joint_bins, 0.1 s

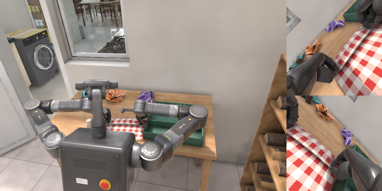R joints 114 39 -87 129 60 -86 80, 489 -81 785, 0 0 -100, 98 18 0, 0, tips 16 40 123, 17 54 124, 7 45 63, -10 43 56, -22 41 51. L joints 119 55 -93 135 64 -75 70, 474 144 784, 0 0 -100, -97 26 0, 0, tips 15 -47 121, 22 -58 125, 4 -56 124, -12 -52 122, -28 -55 110. Torso joints 90. Base. Camera -451 -347 1605, 82 21 -53, 20 -98 -6

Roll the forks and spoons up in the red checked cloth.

127 128 127 128 127 128 128 0 128 128 128 128 128 128 128 128 128 128 128 128 128 128 128 127 129 128 128 127 129 128 1 128 128 128 128 128 128 128 128 128 128 128 128 128 128 128 128 128 128 128
